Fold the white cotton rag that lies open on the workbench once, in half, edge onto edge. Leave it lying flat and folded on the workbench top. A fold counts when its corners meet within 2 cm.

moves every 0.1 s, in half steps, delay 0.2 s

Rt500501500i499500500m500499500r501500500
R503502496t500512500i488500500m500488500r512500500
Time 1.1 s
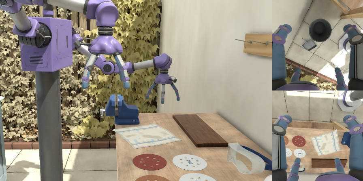C512 R468548514500600500562500579195t500390679i609500679m500609679r391500679 L554613710500600500487500401195t500610679i610500679m500390679r390500679

R505506493499502496500
R512512486495502491500t500510499i489500499m500489499r511500499
R520520477492502487500t500506499i490500499m500490499r510500499
R532526467489504482500t500505500i489500500m500489500r511500500
R541530460486504475500t500505500i488500500m500488500r512500500
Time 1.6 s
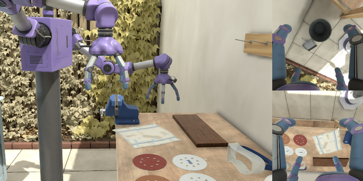C512 R470550511505600497563499578169t500405679i594500679m500593679r407500679 L554613710500600500487500401195t500610679i610500679m500390679r390500679

R550530455483504469500t500507500i487500500m500487500r513500500
R558528454481504465500t500508500i488500500m500488500r512500500
R565522458482504461500t500509500i488500500m500488500r512500500
R570512465482502459500t500509500i488500500m500488500r512500500
R572502469483498457500t500509500i488500500m500488500r512500500
